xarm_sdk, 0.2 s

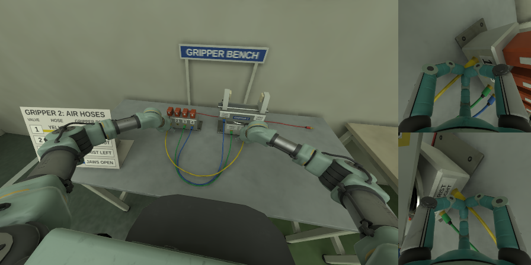R 659 -167 40, 61 1 -79, -79 -2 -61, 2, tips 0 -7 129, 9 4 134, -9 3 134. L 662 290 45, 59 0 -81, 81 -1 59, 2, tips 0 7 129, 9 -3 134, -9 -3 134. Base. Camera 103 13 624, 68 10 -73, 15 -99 0
right.set_servo_cartesian([658.7, -166.7, 40.0, -142.3, -0.2, -89.0])
right.set_gripper_position(9)
right.move_thumb(0.0, -6.8, 129.3)
right.move_index(9.3, 4.3, 134.0)
right.move_middle(-8.7, 3.1, 134.5)
left.set_servo_cartesian([661.6, 289.7, 44.8, 143.7, 0.0, 89.6])
left.set_gripper_position(10)
left.move_thumb(0.0, 7.0, 128.9)
left.move_index(9.0, -3.5, 133.9)
left.move_middle(-9.3, -3.1, 134.0)
base.move(0.0, 0.0, 0.0)

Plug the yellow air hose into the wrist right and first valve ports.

right.set_servo_cartesian([654.9, -166.3, 37.8, -142.2, -0.1, -89.0])
right.set_gripper_position(0)
right.move_thumb(0.0, -3.5, 127.3)
right.move_index(-6.9, -3.6, 122.0)
right.move_middle(8.0, -4.4, 122.3)
left.set_servo_cartesian([658.1, 290.1, 43.5, 143.7, 0.0, 89.6])
left.set_gripper_position(0)
left.move_thumb(0.0, 4.7, 127.1)
left.move_index(-7.0, 3.8, 121.9)
left.move_middle(6.7, 4.0, 121.9)
base.move(0.4, 0.0, 0.0)
